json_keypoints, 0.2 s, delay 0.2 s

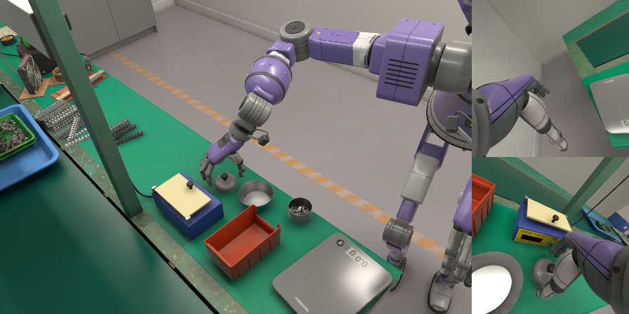R 443 -549 40, 0 0 -100, 71 -71 0, 76, tips 15 2 124, 21 93 126, 4 92 125, -12 93 122. L 564 18 247, 0 0 -100, -100 0 0, 96, tips 15 12 123, 21 -106 124, 4 -106 125, -13 -107 122. Camera 1052 -37 832, -59 -45 -67, -53 84 -10
{"right": {"points": [442.9, -548.7, 160.3, 408.7, -515.3, 40.3, 476.6, -583.0, 40.4], "thumb": [15.1, 1.9, 124.4], "index": [21.0, 92.9, 125.6], "middle": [4.1, 92.5, 125.3], "ring": [-12.4, 92.7, 121.7]}, "left": {"points": [564.2, 17.7, 367.2, 506.2, 17.7, 247.2, 622.2, 17.7, 247.2], "thumb": [15.0, 12.0, 123.1], "index": [21.1, -105.7, 124.2], "middle": [4.0, -106.2, 125.3], "ring": [-12.6, -106.9, 121.5]}}

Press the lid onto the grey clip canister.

{"right": {"points": [442.7, -548.8, 139.0, 413.5, -520.2, 18.9, 471.8, -578.3, 19.2], "thumb": [15.1, 9.0, 124.4], "index": [20.9, 86.0, 125.6], "middle": [4.1, 84.2, 125.3], "ring": [-12.4, 84.2, 121.7]}, "left": {"points": [564.1, 17.7, 367.3, 506.1, 17.8, 247.3, 622.1, 17.7, 247.3]}}
